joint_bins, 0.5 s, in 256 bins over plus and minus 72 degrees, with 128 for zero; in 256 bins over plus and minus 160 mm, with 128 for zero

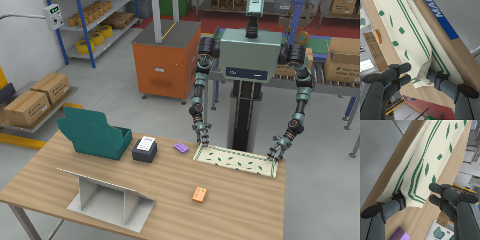R joints -45 12 112 64 -23 -81, 313 -196 30, 72 39 -58, 37 49 79, 28, tips 0 -22 145, 12 23 146, -12 23 147. L joints -42 20 110 71 -25 -82, 329 218 30, 69 -43 -58, -34 52 -79, 27, tips 0 21 144, 12 -23 147, -12 -23 147. Torso joints 811. Base. Camera 1631 103 1297, -74 -25 -62, -29 96 -4

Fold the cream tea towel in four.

118 146 143 102 120 170 66 128 128 128 128 128 128 128 128 128 118 148 144 96 120 177 69 128 129 128 128 128 128 128 128 128 128 128 128 128
